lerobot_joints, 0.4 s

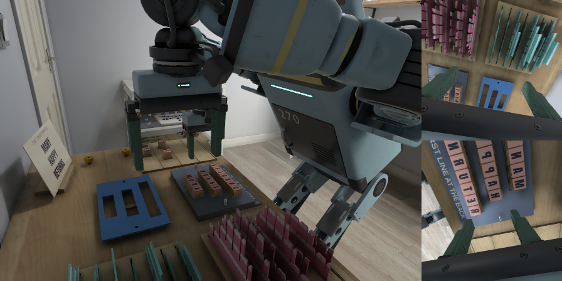R joints 143 19 -109 109 -75 73 -2, 440 -40 72, 0 0 -100, 100 -6 0, 64. L joints 141 30 -91 64 101 -105 122, 622 247 227, 0 -1 -100, 100 -5 0, 110. Torso joints 331. Base. Camera 752 587 398, -44 -82 -38, -89 46 3
{"right_j1.pos": 142.8, "right_j2.pos": 18.9, "right_j3.pos": -108.5, "right_j4.pos": 109.0, "right_j5.pos": -74.7, "right_j6.pos": 73.2, "right_j7.pos": -2.2, "right_grip.pos": 58, "left_j1.pos": 140.8, "left_j2.pos": 30.1, "left_j3.pos": -90.9, "left_j4.pos": 63.6, "left_j5.pos": 101.4, "left_j6.pos": -104.6, "left_j7.pos": 121.9, "left_grip.pos": 100, "t1.pos": 331.0, "forward.pos": 0.0, "left.pos": 0.0, "turn_left.pos": 0.0}

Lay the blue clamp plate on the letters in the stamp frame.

{"right_j1.pos": 139.4, "right_j2.pos": 20.3, "right_j3.pos": -108.9, "right_j4.pos": 90.7, "right_j5.pos": -73.1, "right_j6.pos": 76.2, "right_j7.pos": -21.0, "right_grip.pos": 73, "left_j1.pos": 135.2, "left_j2.pos": 19.1, "left_j3.pos": -90.6, "left_j4.pos": 52.5, "left_j5.pos": 99.2, "left_j6.pos": -99.1, "left_j7.pos": 121.3, "left_grip.pos": 73, "t1.pos": 330.9, "forward.pos": -0.1, "left.pos": -0.2, "turn_left.pos": 0.0}
